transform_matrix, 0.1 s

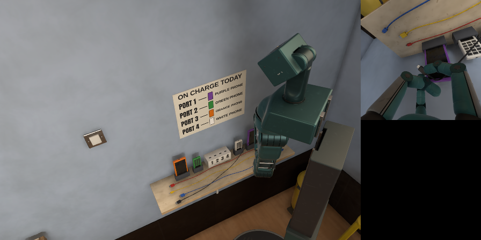R 235 -408 150, 31 -40 -86, 95 16 27, 23, tips 0 29 106, 14 8 138, -12 7 137. Base. Camera -116 713 1285, 51 -57 -65, -81 -58 -12
matrix: -0.033 0.949 0.314 0.235 0.901 0.164 -0.401 -0.408 -0.432 0.270 -0.861 0.150; gripper: 0.023; thumb: 0.000 0.029 0.106; index: 0.014 0.008 0.138; middle: -0.012 0.007 0.137
base: 0.000 0.000 0.000

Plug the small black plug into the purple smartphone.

matrix: 0.124 0.886 0.447 0.247 0.897 0.093 -0.432 -0.411 -0.424 0.455 -0.783 0.171; gripper: 0.008; thumb: 0.000 0.029 0.107; index: 0.004 0.002 0.130; middle: -0.003 0.001 0.130
